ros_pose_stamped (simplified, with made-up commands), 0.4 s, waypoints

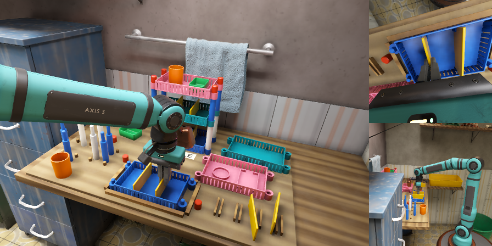R 559 -178 56, 0 0 -100, -25 97 0, 4. Camera 111 -514 563, 75 46 -48, 55 -84 5
pose: {position: {x: 0.5587, y: -0.1775, z: 0.0561}, orientation: {x: -0.124, y: 0.992, z: 0.001, w: 0.000}}
gripper: {position: 0.0039}

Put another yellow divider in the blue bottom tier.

pose: {position: {x: 0.5587, y: -0.1773, z: 0.0512}, orientation: {x: -0.124, y: 0.992, z: 0.001, w: 0.001}}
gripper: {position: 0.0000}
